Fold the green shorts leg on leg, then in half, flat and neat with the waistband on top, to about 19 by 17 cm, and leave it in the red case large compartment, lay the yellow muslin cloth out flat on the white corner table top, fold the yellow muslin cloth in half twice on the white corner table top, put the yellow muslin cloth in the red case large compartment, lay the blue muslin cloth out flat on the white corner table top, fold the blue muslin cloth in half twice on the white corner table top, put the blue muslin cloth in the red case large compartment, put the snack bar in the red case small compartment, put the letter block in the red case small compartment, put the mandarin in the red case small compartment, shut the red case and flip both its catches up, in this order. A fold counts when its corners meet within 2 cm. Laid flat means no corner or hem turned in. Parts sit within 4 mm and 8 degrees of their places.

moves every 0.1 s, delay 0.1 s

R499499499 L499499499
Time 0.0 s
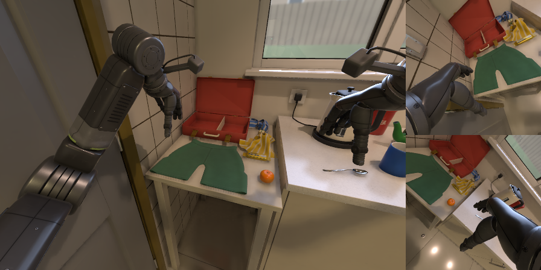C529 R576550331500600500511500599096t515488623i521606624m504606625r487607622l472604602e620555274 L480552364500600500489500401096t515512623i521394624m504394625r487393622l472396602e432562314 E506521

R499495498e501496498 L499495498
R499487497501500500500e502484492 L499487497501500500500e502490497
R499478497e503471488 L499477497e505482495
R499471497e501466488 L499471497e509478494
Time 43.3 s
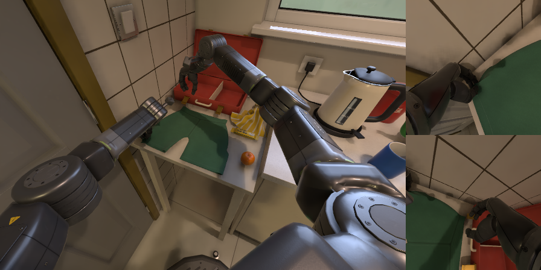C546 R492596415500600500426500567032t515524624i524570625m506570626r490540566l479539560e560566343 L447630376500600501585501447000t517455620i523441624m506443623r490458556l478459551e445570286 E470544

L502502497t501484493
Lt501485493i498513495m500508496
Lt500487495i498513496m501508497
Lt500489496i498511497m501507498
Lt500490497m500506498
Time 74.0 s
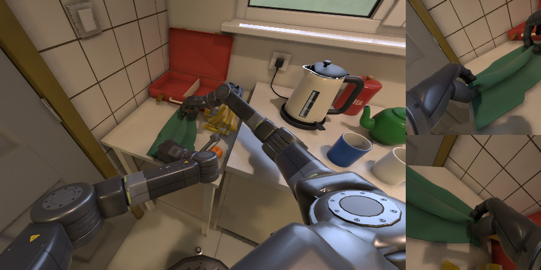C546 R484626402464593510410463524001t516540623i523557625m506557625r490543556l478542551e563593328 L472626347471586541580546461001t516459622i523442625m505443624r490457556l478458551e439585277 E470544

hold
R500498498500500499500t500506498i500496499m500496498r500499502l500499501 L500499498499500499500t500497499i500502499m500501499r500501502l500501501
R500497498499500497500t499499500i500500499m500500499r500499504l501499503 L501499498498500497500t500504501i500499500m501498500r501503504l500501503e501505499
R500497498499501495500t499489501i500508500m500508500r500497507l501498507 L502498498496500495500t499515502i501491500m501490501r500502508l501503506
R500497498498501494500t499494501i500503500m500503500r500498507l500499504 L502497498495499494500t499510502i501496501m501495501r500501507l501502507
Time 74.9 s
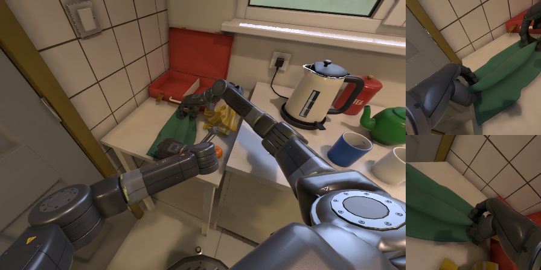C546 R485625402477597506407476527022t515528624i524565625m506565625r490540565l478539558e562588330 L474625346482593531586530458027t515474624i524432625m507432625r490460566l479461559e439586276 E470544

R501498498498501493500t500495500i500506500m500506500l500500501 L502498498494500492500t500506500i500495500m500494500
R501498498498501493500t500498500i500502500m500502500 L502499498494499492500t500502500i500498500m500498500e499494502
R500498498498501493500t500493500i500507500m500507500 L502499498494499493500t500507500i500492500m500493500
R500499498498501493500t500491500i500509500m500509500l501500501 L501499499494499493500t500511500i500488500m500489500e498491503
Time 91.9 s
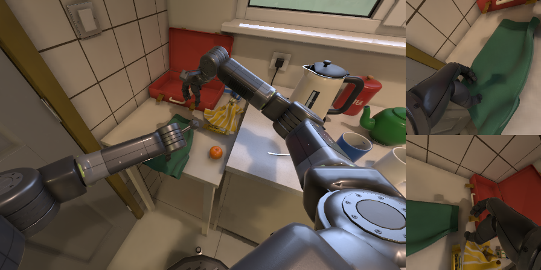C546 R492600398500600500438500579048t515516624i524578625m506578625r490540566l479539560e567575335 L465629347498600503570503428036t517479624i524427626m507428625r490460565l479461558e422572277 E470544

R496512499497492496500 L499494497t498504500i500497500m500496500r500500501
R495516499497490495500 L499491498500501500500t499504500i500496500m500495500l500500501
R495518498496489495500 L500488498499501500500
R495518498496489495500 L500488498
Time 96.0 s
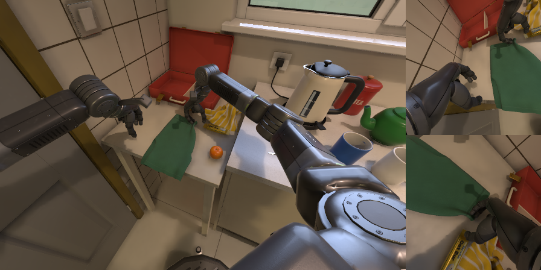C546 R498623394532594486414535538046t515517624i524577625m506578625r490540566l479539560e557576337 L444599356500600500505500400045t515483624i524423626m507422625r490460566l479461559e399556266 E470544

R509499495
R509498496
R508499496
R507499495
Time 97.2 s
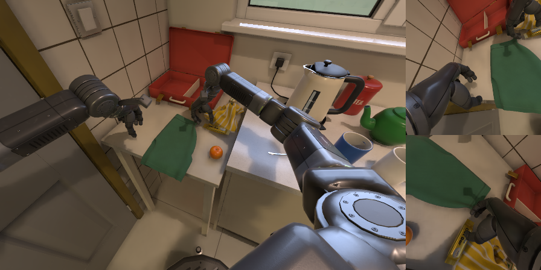C546 R505619391529595487413532538046t515517624i524577625m506578625r490540566l479539560e567576336 L444599356500600500505500400045t515483624i524423626m507422625r490460566l479461559e399556266 E470544

hold
hold
hold
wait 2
R500493498501501502500e505495500 L506500502500501500500
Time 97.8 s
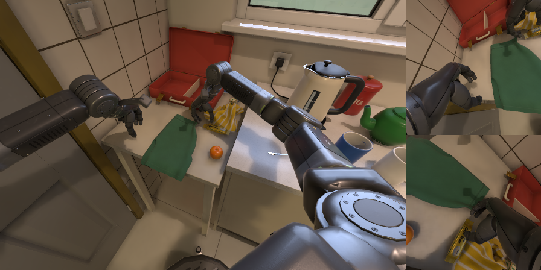C546 R505618391529595487413531538046t515517624i524577625m506578625r490540566l479539560e567576336 L444599356500600500505500400045t515483624i524423626m507422625r490460566l479461559e399556266 E470544

R501486497501503503500 L513502507500503500500
R504478495502505504500 L522504513500504500500
R505474493503506505500 L526505516500505500500e524500517
R506472492504507507500 L527504517501506500500
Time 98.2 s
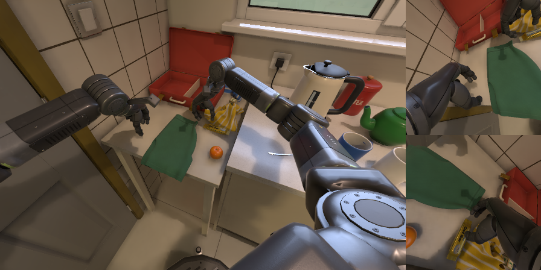C546 R507610389522597489414524545046t515517624i524577625m506578625r490540566l479539560e573574335 L454601362500600499499499400045t515483624i524423626m507422625r490460566l479461559e406557272 E470544

R505471491504508507500 L525504516501506500500
R506473489503510506500 L521504513501505500500
R506475488503512504500 L517503511500504500500
R508477487503513503500 L514503509500503500500
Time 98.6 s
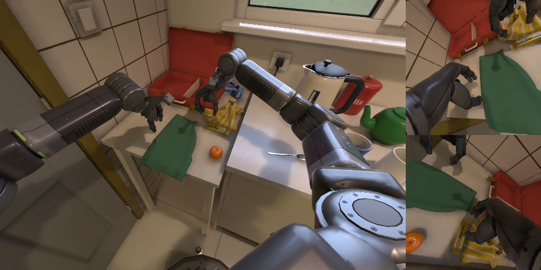C546 R509601383513599492421515559046t515517624i524577625m506578625r490540566l479539560e581573330 L462604366500600499492499400045t515483624i524423626m507422625r490460566l479461559e415558275 E470544

R509477486503513502500 L513503508501502500500
R510478485502513502500 L513502508501502500500
R510478484502514502500 L512502508501502500500
R512478482502514502500 L512502507500502499500
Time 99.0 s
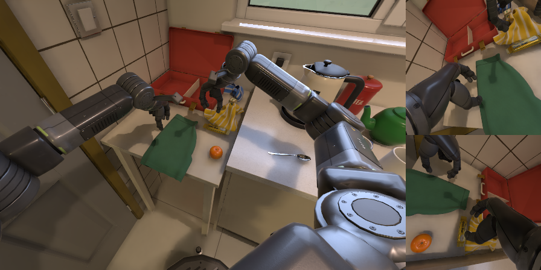C546 R513594379508599493431511572046t515517624i524577625m506578625r490540566l479539560e588570327 L467606370500600500489500401045t515483624i524423626m507422625r490460566l479461559e421559278 E470544

R513480481503514502500 L510502506500502500500
R514481480503514502500 L509501505500502500500
R514482478502514502500 L508501504501502500500
R515483477502513502500 L507501504501502500500
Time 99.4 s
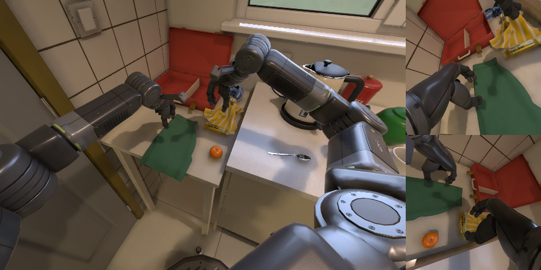C546 R518586371504600496447506584046t515517624i524577625m506578625r490540566l479539560e596566323 L471607372500600499486499401045t515483624i524423626m507422625r490460566l479461559e427560280 E470544

R516484476502513502500 L505500503501502500500
R516486476502513502500 L504500502500502500500
R515488477502512501500
R512491481502510501500 L502499499500501500500
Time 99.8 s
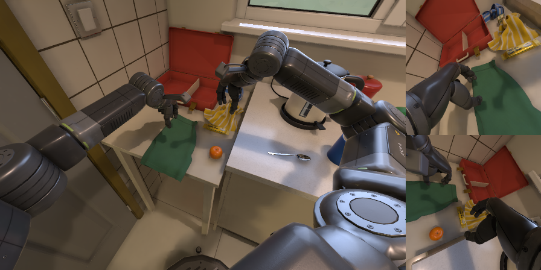C546 R525581362501600499463501593046t515517624i524577625m506578625r490540566l479539560e603562317 L473607374500600500484500401045t515483624i524423626m507422625r490460566l479461559e429560281 E470544

R509494486501507501500 L500499499
R504496492 L500499499500501500500
R501498496500501500500 L499499499
hold
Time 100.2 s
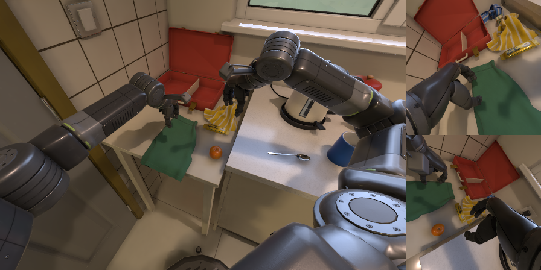C546 R527580359499600500469500595046t515517624i524577625m506578625r490540566l479539560e606560315 L473608374500600499483499402045t515483624i524423626m507422625r490460566l479461559e430561281 E470544

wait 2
L499498498
R498499499 L498498498 B500500498
R497499499500499500500 L496499498501499500500 B500500497
R496498500 L495499498 B500500496
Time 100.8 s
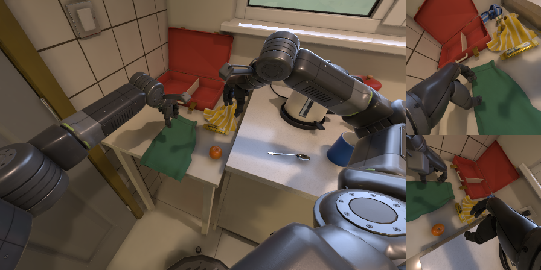C546 R527580359500600500469500595046t515517624i524577625m506578625r490540566l479539560e606560315 L472607374500600500483500402045t515483624i524423626m507422625r490460566l479461559e429561281 E470544

R494498500500499500500 L494499497500499500500 B500500495
R493499500500499500500 L494498497500499500500 B500501493
R493499500500498500500 L492499497500498500500 B500501492
R492498500 L490499497500498500500e494498497 B500501492
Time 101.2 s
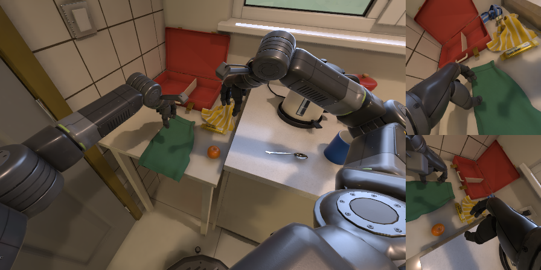C546 R525580359500600500467500595046t515517624i524577625m506578625r490540566l479539560e604561317 L470607373500600500484500401045t515483624i524423626m507422625r490460566l479461559e427561281 E470544

R490498500500498500500 L489499496500498500500e493496498 B500500491
R489499500500498500500 L489498496500498500500 B500500489
R489499501501497500500 L488499495500497500500 B501501488
R488499501501497500500 L486499495500497500500 B501501487
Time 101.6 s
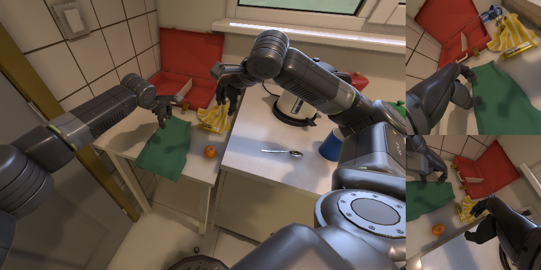C546 R522580360499600500465500594046t515517624i524577625m506578625r490540566l479539560e600563320 L466608373499600500487500401045t515483624i524423626m507422625r490460566l479461559e424560280 E470544

R485498500500497500500 L485499495500497499500 B500501486
R485499500500497500500 L484499495500497499500 B500501485
R486498500500497500500 L485498493500497500500 B500501484
R484498500500496500500 L483498493500496501500 B500501484
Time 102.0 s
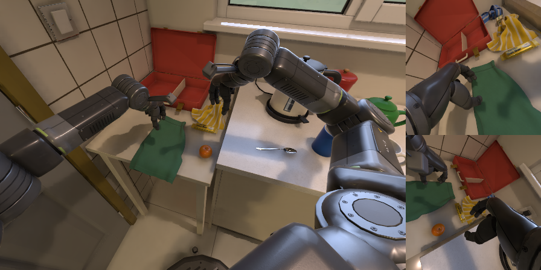C546 R517580361500600500461500592046t515517624i524577625m506578625r490540566l479539560e596565323 L461608371500600500491500400045t515483624i524423626m507422625r490460566l479461559e419560278 E470544

R483499500500496500500 L482499493500496500500 B500501483
R482499500501496500500 L481499493500496500500 B501501482
R481499500501496500500 L480499492500496500500 B501501480
R481499500500496500500 L480499492500496500500 B500502480
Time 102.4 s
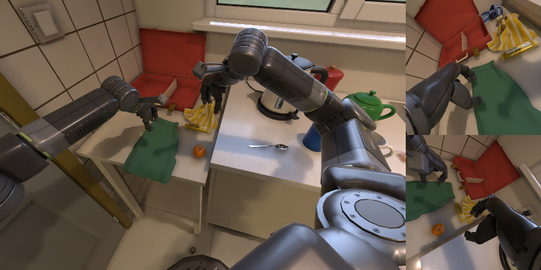C546 R510580362500600500456500590046t515517624i524577625m506578625r490540566l479539560e590567327 L454608369500600500497500400045t515483624i524423626m507422625r490460566l479461559e413561276 E470544

R481499499500496500500 L479499490500496500500 B500502479
R479498498500495500500 L479498489500496500500e485497491 B500501479
R478498499500495500500 L478498490500495500500 B501501478
R478499499500495500500 L478499490500495500500 B501501477
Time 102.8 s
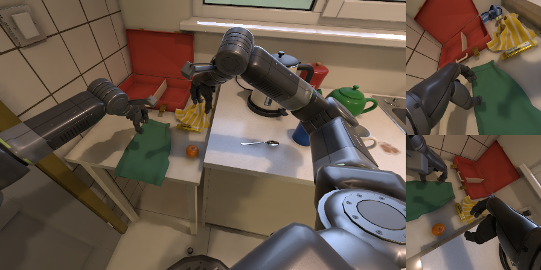C546 R501579361500600499452500588046t515517624i524577625m506578625r490540566l479539560e582568328 L445607366500600500501500400045t515483624i524423626m507422625r490460566l479461559e405559273 E470544

R478499499501495500500 L478500489500495500500 B500502477
R477499498501495500500 L477499488500495500500 B500502477
R477498496500495500500e483499507 L477498486500495500500 B500502476
R477498496500495500500 L477498486500495500500 B501501475
